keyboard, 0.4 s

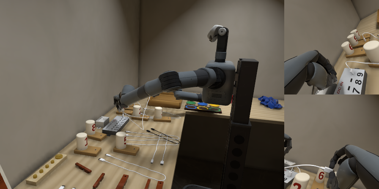R 68 431 1604, -71 68 -15, -69 -66 30, 0, tips 16 34 108, 25 55 108, 6 45 63, -14 43 57. L -137 475 1392, -11 95 28, 51 29 -81, 0, tips 19 -43 122, 24 -54 123, 6 -55 125, -14 -44 56. Base. Camera 607, 1 26 97, 100 -3 0

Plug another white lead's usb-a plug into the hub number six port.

R> d21 r8 s16 k10 e11 j11 L> a8 f48 s5 k6 e2 j3 thumb -1 4 3 index 0 -3 1 middle 0 -2 2
